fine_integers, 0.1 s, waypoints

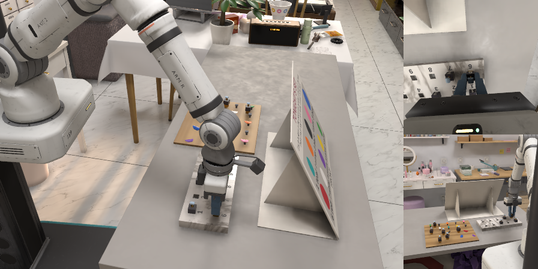R 596 -220 53, 0 0 -100, -9 -100 0, 18. Base. Camera 606 -848 699, -6 82 -57, 100 9 1
59573,-22030,5332,31384,-1374,39,1804,0,0,0

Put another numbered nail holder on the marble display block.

59525,-22009,4763,31369,-1235,59,1404,-47,0,0
